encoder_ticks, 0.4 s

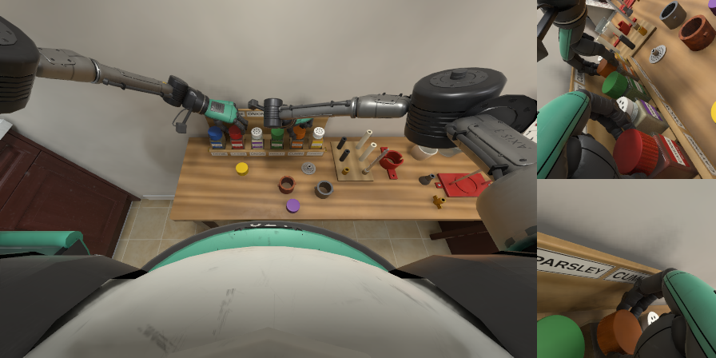R joints 75 16 -108 79 36 -92 112, 522 -111 919, 3 -25 -97, 77 -61 18, 40, tips 14 18 124, 24 72 125, 6 74 125, -10 43 56, -22 42 51. L joints 94 27 -144 67 15 41 49, 522 122 919, 18 -19 -96, 9 98 -18, 39, tips 14 -18 124, 24 -73 125, 7 -72 126, -10 -43 56, -22 -42 51. Torso joints 396. Base. Head 0 63. Camera 68 2 1434, 44 0 -90, 0 -100 0
2897,2234,820,2950,2456,1003,3326,40,14,18,124,24,72,125,6,74,125,-10,43,56,-22,42,51,3123,2360,404,2815,2214,2519,2608,39,14,-18,124,24,-73,125,7,-72,126,-10,-43,56,-22,-42,51,396,0,0,2048,2047,2765

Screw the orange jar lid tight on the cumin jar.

2891,2206,827,2903,2481,973,3349,25,15,34,121,23,64,124,6,65,123,-10,43,56,-21,42,51,3096,2341,423,2753,2174,2597,2608,24,16,-34,121,22,-64,123,7,-65,123,-11,-43,56,-21,-41,51,395,0,0,2048,2047,2765
